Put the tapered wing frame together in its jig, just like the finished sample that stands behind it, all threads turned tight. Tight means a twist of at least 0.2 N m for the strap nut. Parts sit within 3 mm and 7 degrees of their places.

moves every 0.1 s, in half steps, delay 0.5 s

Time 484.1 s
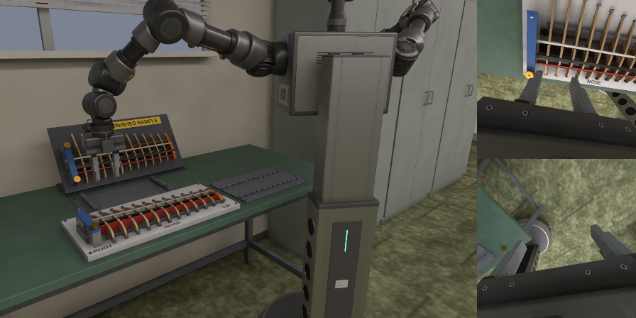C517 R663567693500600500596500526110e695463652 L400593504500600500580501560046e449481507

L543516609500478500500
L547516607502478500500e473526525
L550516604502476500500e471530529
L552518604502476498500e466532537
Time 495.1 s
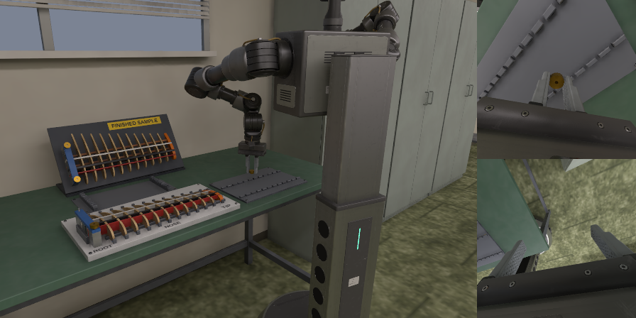C517 R622567710500600500585500552110e665462679 L511625604500600500404500527023e456532616

L436494461500460502500
L438496462500458500500
L438496462500458500500
L440496462500458500500
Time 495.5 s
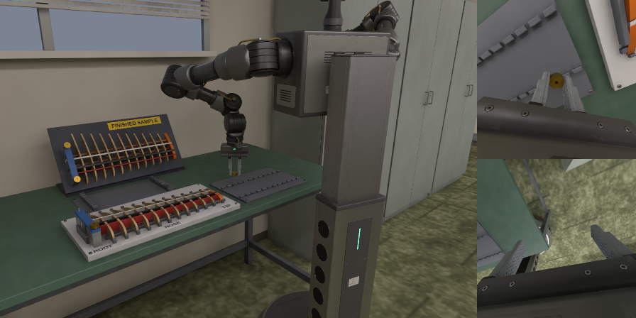C517 R622567710500600500585500552110e665462679 L494624594500600500400500499023e437529594

L442496460500460500500
L440494460500460500500
L436494457500458500500
L429494451500458500500
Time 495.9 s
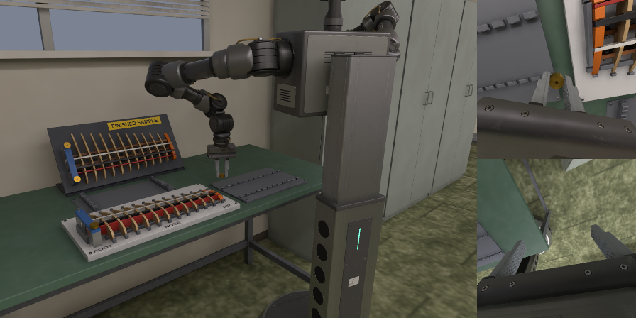C517 R622567710500600500585500552110e665462679 L481623586500600500404500471023e427525572

L417494441500460502500
L408492436500462502500
L404492432500464500500
L403492430500466500500
